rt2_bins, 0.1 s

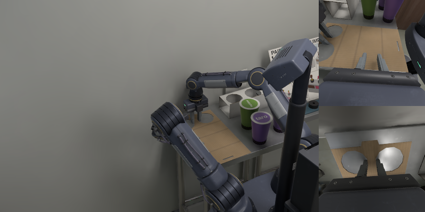R 603 -36 12, 0 0 -100, -10 -99 0, 25. L 430 64 44, -8 -78 -62, -100 10 0, 32. Base. Camera -767 860 1283, 72 -37 -58, -50 -87 -6

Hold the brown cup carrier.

0 124 128 128 128 128 128 206 128 128 123 128 128 128 182 128 128 128
